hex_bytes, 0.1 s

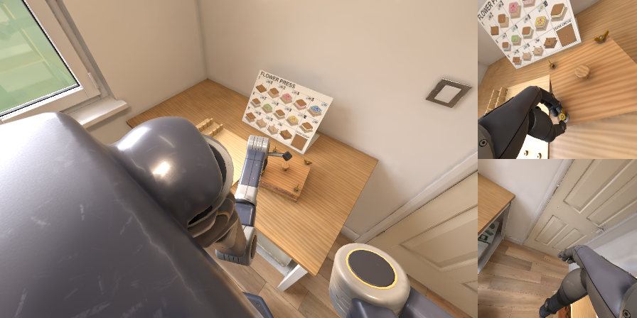R 466 453 -89, 0 100 0, 85 0 53, 96, tips 15 -12 123, 21 106 124, 4 106 125, -13 107 122, -28 104 102. L 93 699 512, -5 98 -20, -23 -21 -95, 17, tips 15 -31 124, 24 -63 125, 7 -62 125, -10 -40 66, -22 -39 59. Base. Head 58 50. Camera 1588, 0 77 64, 100 0 0

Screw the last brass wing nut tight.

80280480180080080000080080080080080080080080080080080080080080080080A7FC800806799A69D75800800800800800800800800800800800800800800800800800800800800
